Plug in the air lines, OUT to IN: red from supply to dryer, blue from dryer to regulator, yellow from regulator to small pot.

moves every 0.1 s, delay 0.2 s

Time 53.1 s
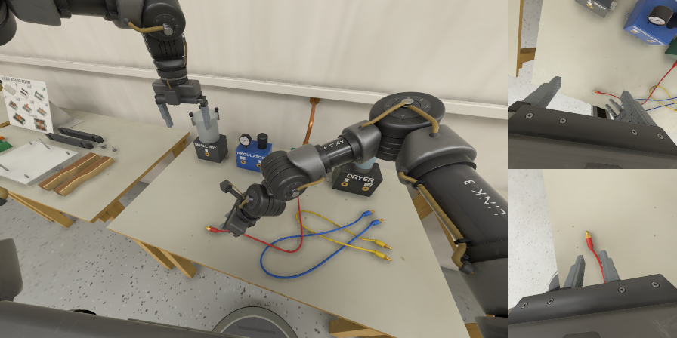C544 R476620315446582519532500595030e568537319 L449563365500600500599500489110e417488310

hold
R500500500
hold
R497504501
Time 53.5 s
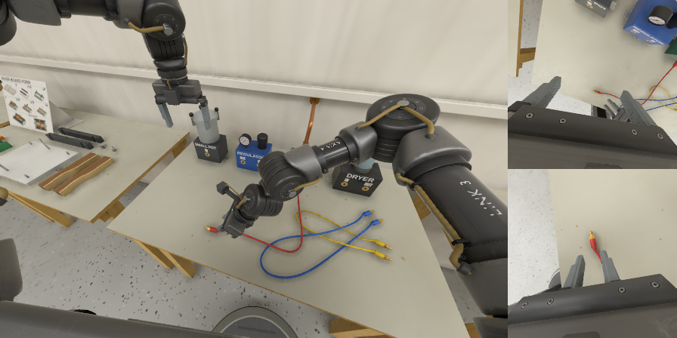C544 R474621314445582517529500596030e567538319 L449563365500600500599500489110e417488310

R491510504
R485518506e487513501
R482525507
R482528506500499500500
R485527504
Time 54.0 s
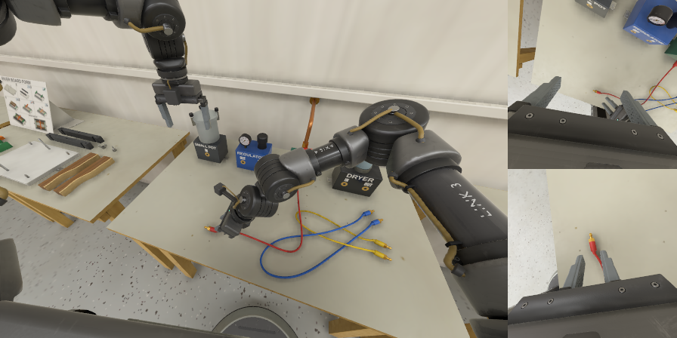C544 R471624316445582517530500596030e564541320 L449563365500600500599500489110e417488310

R489522503
R493516502
R496511502
R498506501
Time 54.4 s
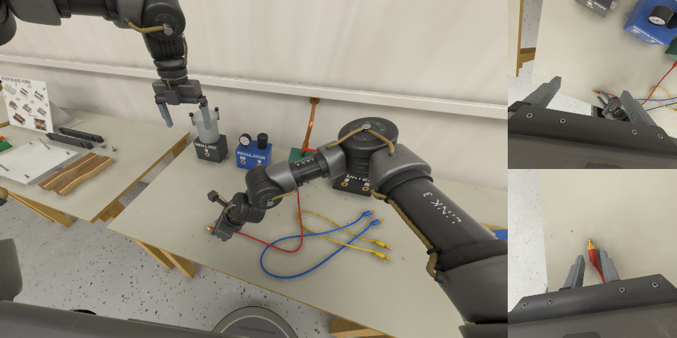C544 R465635318445582516528500596030e558550319 L449563365500600500599500489110e417488310

R499502500
hold
R500500499500500500470
hold
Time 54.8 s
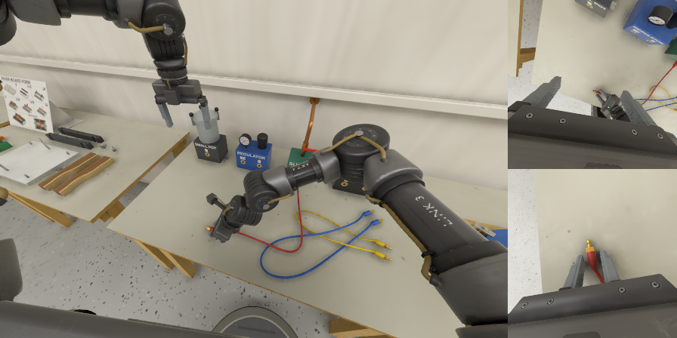C544 R464638318445582516529500596030e557553319 L449563365500600500599500489110e417488310

hold
hold
hold
hold
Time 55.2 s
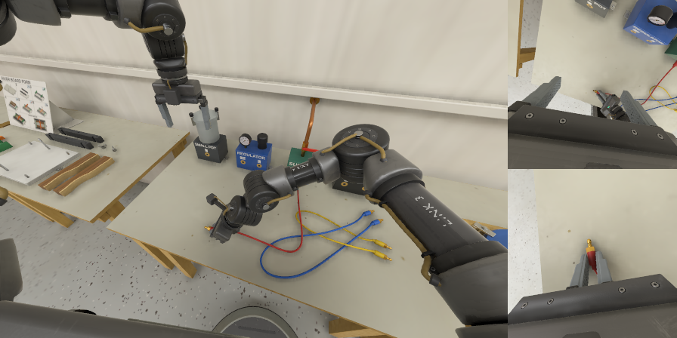C544 R464638318445582516529500596014e557553319 L449563365500600500599500489110e417488310

R500490500
R502480501500501500500
R508473502500503500500
R517472504500506500500
R534476508500512500500e525475500
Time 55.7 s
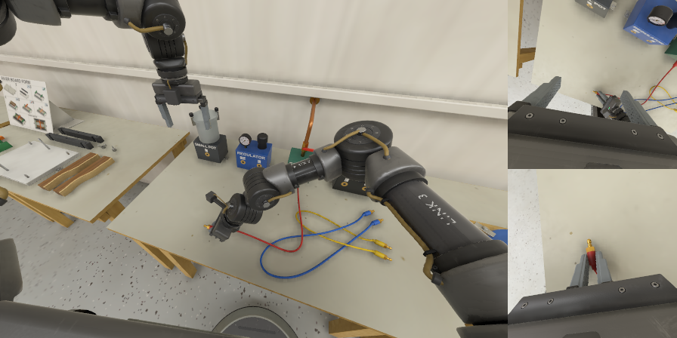C544 R464634318445582517529500596014e557550319 L449563365500600500599500489110e417488310

R549482511500517500500e533477499
R561489512500521500500e542481497
R567493512500523500500
R570496512500525499500
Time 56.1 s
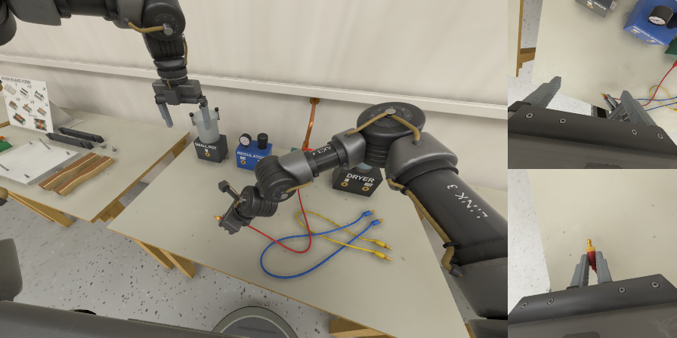C544 R479624322449582527547500589014e571539319 L449563365500600500599500489110e417488310

R570496512500525499500
R571497512499525499500e538483489
R570498512499525499500e535484488
R570499512500525499500e536485486
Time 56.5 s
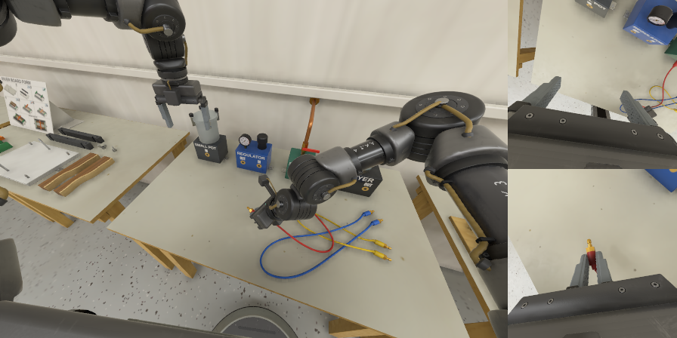C544 R504623326459582541571500571014e584535317 L449564365500600500599500489110e417489310

R572499513500525499500e537489484
R571501513500525499500e537491483
R570502515500525499500e536495482
R570504517500525499500e537498480
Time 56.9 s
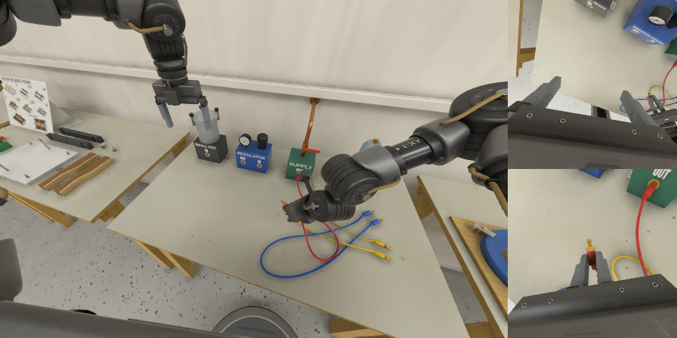C544 R536622332478582552592500538014e604529309 L449563365500600500599500489110e417488310

R569505519499525500500
R567507522499524500500e537512478
R563509525500524499500e530516482
R556510526500522499500e519513488
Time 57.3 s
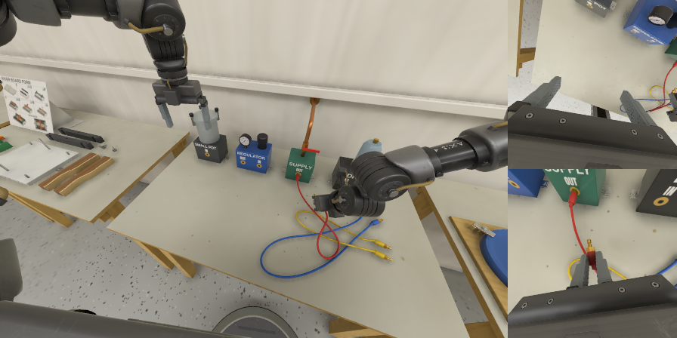C544 R564623339497583556600501504014e620531300 L449563365500600500599500489110e417489310

R544510524500518500500e509507494
R530508520500513500500e504506498
R520506514500509499500
R511503508500505499500
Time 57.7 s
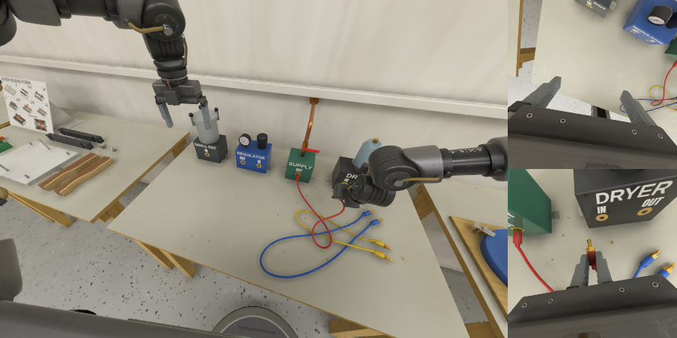C544 R584627348512583554597500478014e625534297 L449563365500600500599500489110e417489310

R505501504500502500500
hold
hold
hold
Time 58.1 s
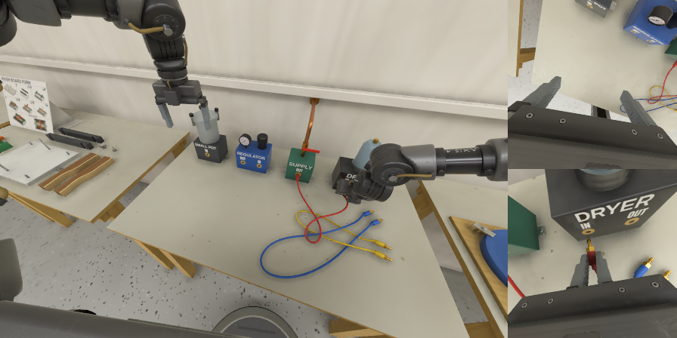C544 R590629352517583553595500469014e626536297 L449564365500600500599500489110e417489310

R500500500
hold
R502501503
R503502505501501500500
R503501507
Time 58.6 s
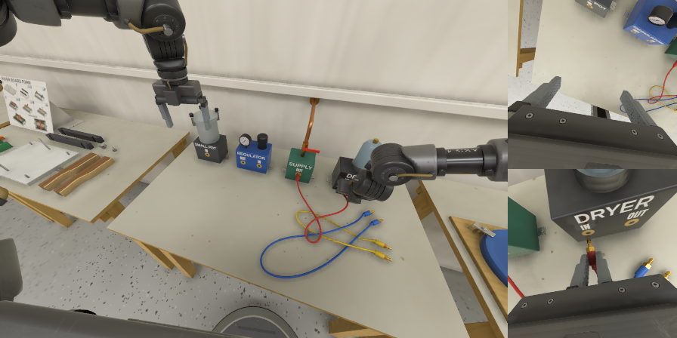C544 R590629352517583553595500469014e626536297 L449564365500600500599500489110e417489310

R502500507
R502499507
R502500507
R503500508
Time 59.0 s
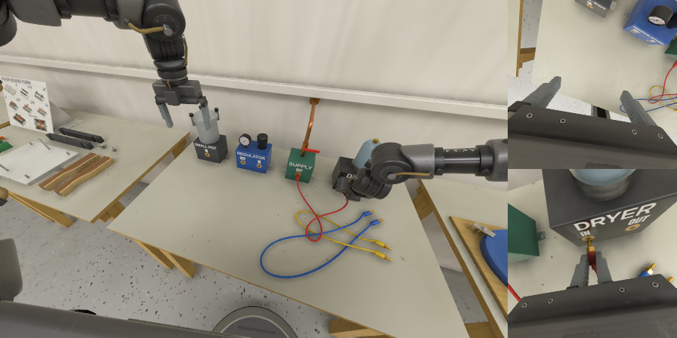C544 R591630355518583553595500468014e626537297 L449564365500600500599500489110e417489310

R503500508
R504499511502500499500
R504499514
R504499514
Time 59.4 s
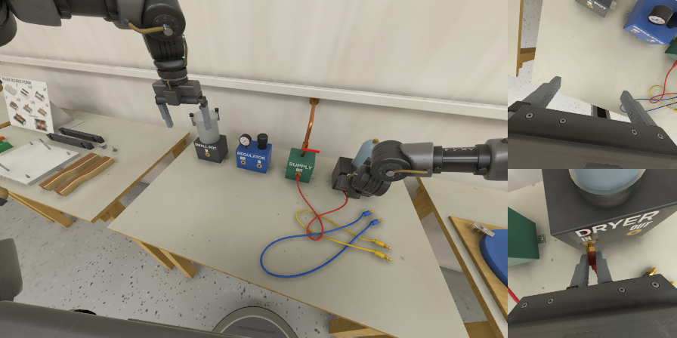C544 R592630358517583553595500469014e626537297 L449563365500600500599500489110e417489311

R505499516503500499500
R505499515
R504499512
R503500508503501500500
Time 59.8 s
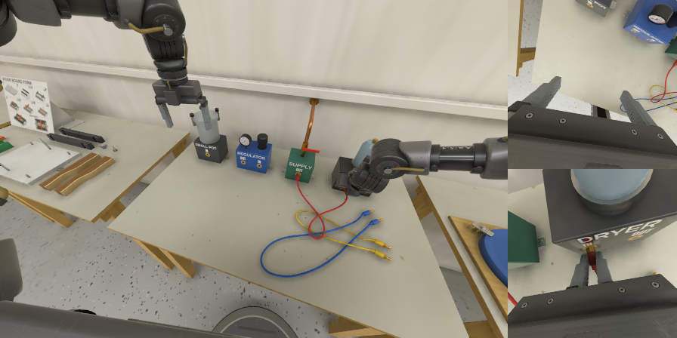C544 R593630360518583552595499469014e626538299 L449563365500600500599500489110e417489312

R501500504502501500500
R500500501
R499500498501501500500
hold
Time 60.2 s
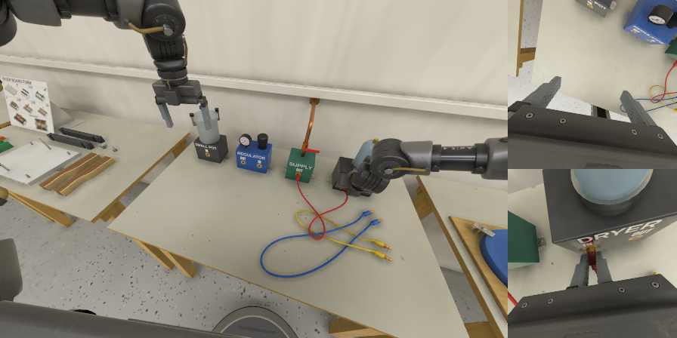C544 R593630359518583552595500469014e626538297 L449563365500600500599500489110e417489311

R499500498
hold
hold
R499500498500500500516
R500500499
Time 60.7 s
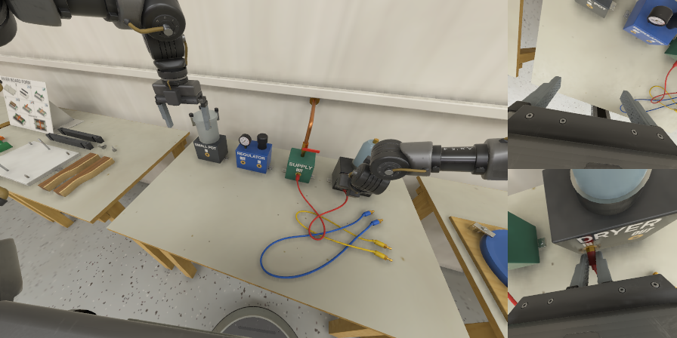C544 R592630359518583553595500468014e626538297 L449564365500600500599500489110e417489310

hold
hold
R500500501
R500499500
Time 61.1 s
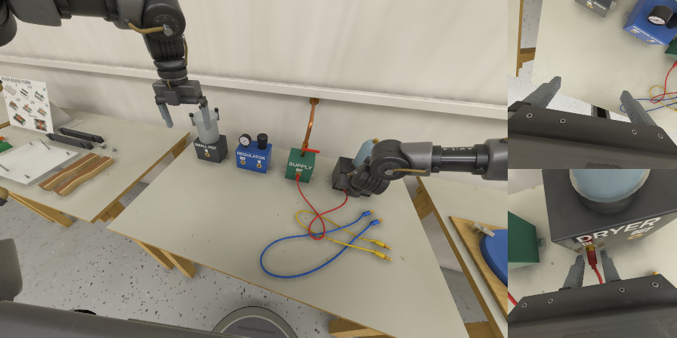C544 R592630359518583553595500468030e626538297 L449563365500600500599500489110e417489311

R498492496
R497485490e499485498
R495478484500502500500e499480497
R495475480500504500500e495478499
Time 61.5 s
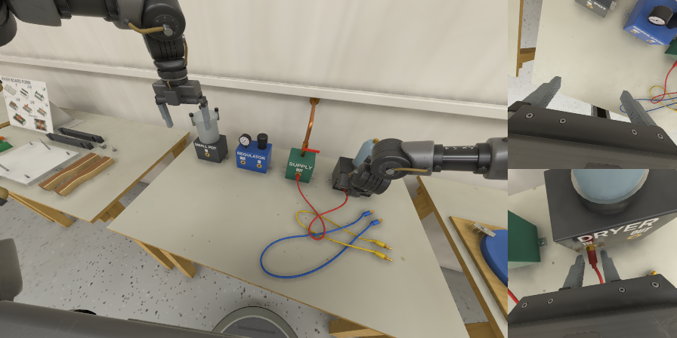C544 R592628358518583553595500468030e626537297 L449564365500600500599500489110e417489310

R497476479500509500500e491478502
R501480479499514500500
R505485479499521500500
R507491478500525500500e469479515
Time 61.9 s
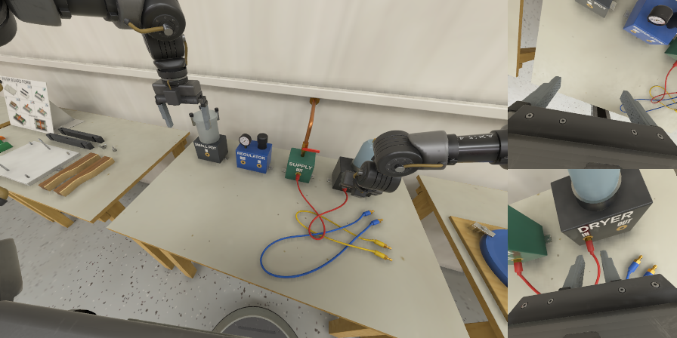C544 R591618350522583552592500460030e624528296 L449563365500600500599500489110e417489311

R508497476500529499500e459473518
R509502475500531499500e457476518
R510506475499531499500e463487516
R509511477499530500500e468494514
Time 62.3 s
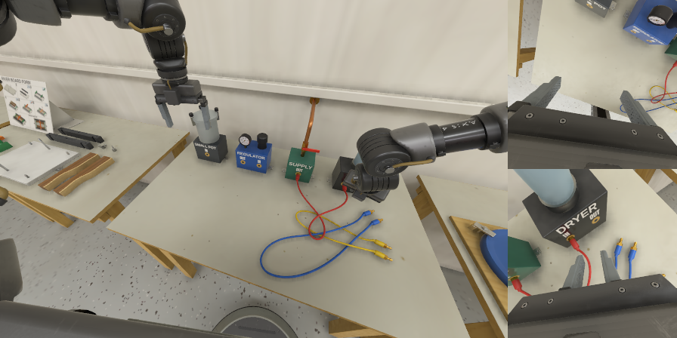C544 R593615341538583541572501431030e613519301 L449563365500600500599500489110e417488310

R508512481500525500500e476499511
R506510486500520500500
R503507490500513500500
R501504495500508500500
